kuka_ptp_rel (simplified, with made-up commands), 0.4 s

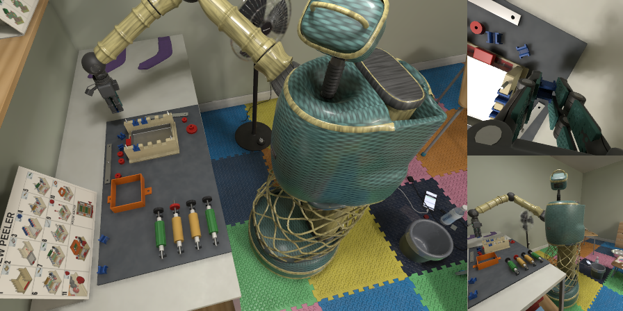R joints 134 40 21 86 -49 -62 5, 816 -457 149, 0 0 -100, 17 -98 0, 23. Torso joints 554. Base. Camera 434 568 1012, -9 -58 -81, -98 20 -4

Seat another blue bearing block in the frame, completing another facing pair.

PTP_REL {A1 4.91, A2 -3.08, A3 -0.82, A4 10.30, A5 0.41, A6 3.45, A7 11.44}
GRIP(11.8)
SET_torso({t1 -1.5})
